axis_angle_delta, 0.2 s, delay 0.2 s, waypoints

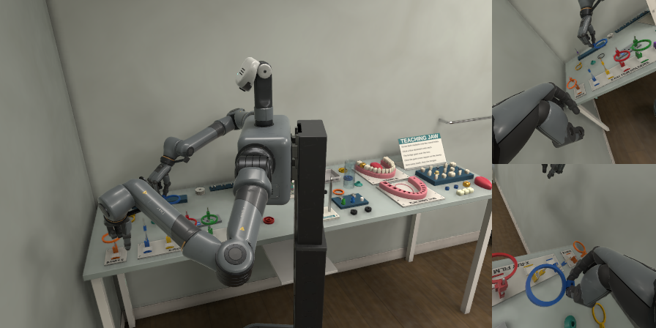R 505 -135 1034, -1 4 -100, 63 78 2, 0, tips 16 34 123, 24 56 124, 6 45 64, -14 43 57. L 469 299 1108, 0 0 -100, -59 81 0, 13, tips 17 -26 123, 25 -67 125, 6 -44 75, -13 -41 67. Base. Camera -25 1178 1754, 11 -91 -40, -99 -10 -4

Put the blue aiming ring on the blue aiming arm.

right position: 3.5 6.0 -0.1; rotation: 0.01 -0.01 -1.00 43.6; thumb: 0.8 2.6 -1.1; index: -0.2 -2.5 -1.4; middle: 0.0 0.0 0.0; ring: 0.0 0.0 0.0
left position: 0.1 0.0 0.0; rotation: -0.90 0.44 0.08 0.3; gripper: 1.3; thumb: 0.0 0.0 0.0; index: 0.0 0.0 0.0; middle: 0.0 0.0 0.0; ring: 0.0 0.0 -0.2
base: 0.0 0.0 0.0
